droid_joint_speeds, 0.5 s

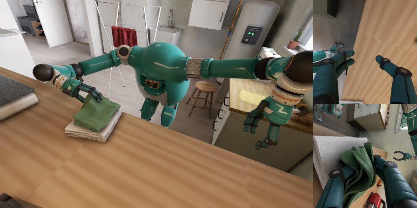R joints 77 61 -22 91 129 -90 -62, 490 -129 82, -29 82 -49, -17 46 87, 4, tips 0 -12 145, 12 8 147, -12 10 146. L joints 146 102 -99 82 -75 108 25, 469 503 155, 0 0 -100, 96 26 0, 50, tips 0 34 146, 12 -33 147, -12 -33 146. Torso joints 357. Camera 882 310 483, -75 -28 -60, -40 91 8

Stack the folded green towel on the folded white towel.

[-0.09, 0.06, 0.04, 0.13, 0.03, 0.05, 0.02, 1.00, 0.000, 0.000, 0.000, 0.000, 0.000, 0.000, 0.000, 0.000, 0.000, 0.00, 0.00, 0.00, 0.00, 0.00, 0.00, 0.00, 0.60, 0.000, 0.000, 0.000, 0.000, 0.000, 0.000, 0.000, 0.000, 0.000, 0.001]
